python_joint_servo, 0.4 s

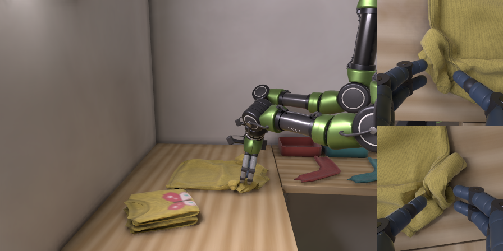R joints 23 -3 95 41 -100 63, 458 -291 48, 21 1 -98, 7 -100 0, 34, tips 0 -26 146, 12 25 147, -12 25 147. L joints -34 -1 94 28 -62 119, 435 -54 48, 16 2 -99, 9 -100 0, 34, tips 0 26 146, 12 -25 147, -12 -25 147. Torso joints 706. Base. Camera 283 991 467, 31 -92 -23, -95 -31 -3
right.servo_j([0.402, -0.048, 1.659, 0.713, -1.747, 1.106])
right.gripper.move(0.034)
right.move_thumb(0.000, -0.026, 0.146)
right.move_index(0.012, 0.025, 0.147)
right.move_middle(-0.012, 0.025, 0.147)
left.servo_j([-0.590, -0.022, 1.637, 0.495, -1.083, 2.074])
left.gripper.move(0.034)
left.move_thumb(0.000, 0.026, 0.146)
left.move_index(0.012, -0.025, 0.147)
left.move_middle(-0.012, -0.025, 0.147)
torso.move(0.706)
base.move(0.000, 0.000, 0.000)

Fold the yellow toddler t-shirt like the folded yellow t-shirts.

right.servo_j([0.456, -0.054, 1.740, 0.745, -1.771, 1.088])
right.move_index(0.012, 0.026, 0.147)
left.servo_j([-0.578, -0.080, 1.772, 0.443, -1.094, 2.059])
